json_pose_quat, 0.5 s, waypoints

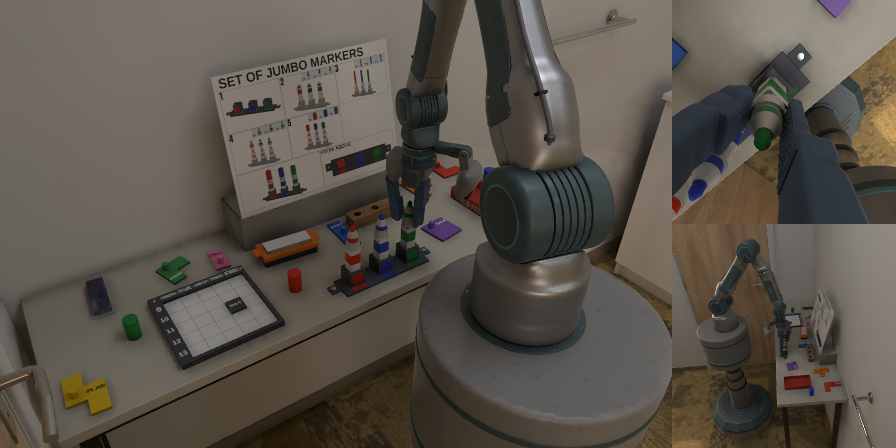R 373 -184 110, -1 -1 -100, -95 -31 1, 27. Base. Camera -233 610 784, 60 -56 -57, -70 -72 -2
{"arm": {"position": [0.373, -0.184, 0.110], "rotation": [0.006, 0.808, -0.589, 0.001], "gripper": 0.027}, "base": [0.000, 0.000, 0.000]}

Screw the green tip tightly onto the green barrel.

{"arm": {"position": [0.378, -0.170, 0.110], "rotation": [0.005, 0.380, -0.925, -0.005], "gripper": 0.021}}
